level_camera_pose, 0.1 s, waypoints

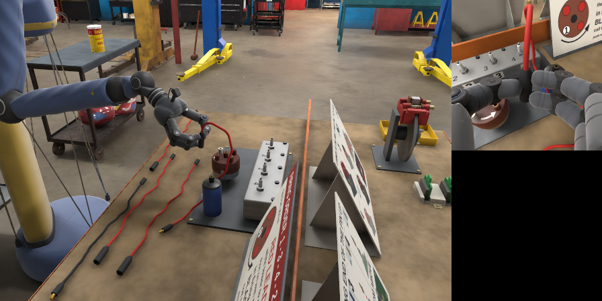R -78 490 969, 71 52 -48, -61 11 -78, 10, tips 0 -18 159, 15 14 159, -15 14 161. Base. Camera 686, 0 48 88, 100 1 0
R480623492571552452439511422010t500500500i500500500m500500500 B500500500

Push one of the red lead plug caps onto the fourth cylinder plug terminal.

R490623482579543456449505414000t500516489i500490495m500484491
